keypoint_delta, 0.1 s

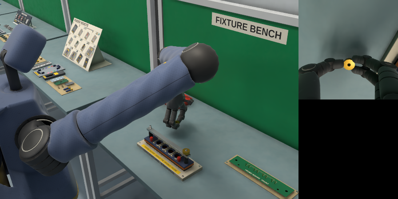R 83 891 1344, 0 100 0, -57 0 -82, 17, tips 0 -21 158, 15 18 159, -15 19 160. Base. Camera 927, -3 49 87, 100 5 0

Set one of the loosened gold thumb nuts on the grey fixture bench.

R500521500496501484504501516t500506497i500495498m500495498 B500500500
